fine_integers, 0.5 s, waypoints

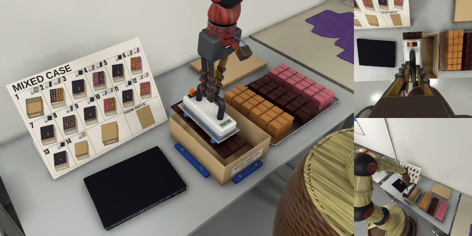R 461 82 257, 7 0 -100, 0 -100 0, 17. Base. Camera -6 545 778, 58 -43 -69, -60 -80 -1
46131,8173,25731,-31372,8,-1079,1716,0,0,0

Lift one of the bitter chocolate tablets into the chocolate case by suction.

45611,8666,22392,-31390,10,-712,923,-1,0,1
